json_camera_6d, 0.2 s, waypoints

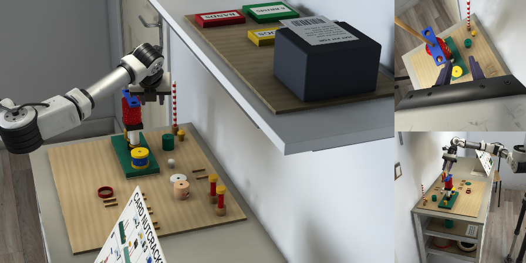R -126 -88 1845, -1 41 91, 100 -2 2, 40. Base. Camera 1044, -1 -88 -48
{"arm": {"position": [-0.126, -0.088, 1.845], "rotation": [-0.024, -0.912, 0.411, 1.000, -0.018, 0.018], "gripper": 0.040}, "base": [0.000, 0.000, 0.000]}

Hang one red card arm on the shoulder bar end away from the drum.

{"arm": {"position": [-0.098, -0.062, 1.829], "rotation": [0.107, -0.897, 0.428, 0.991, 0.063, -0.116], "gripper": 0.040}, "base": [0.000, 0.000, 0.000]}
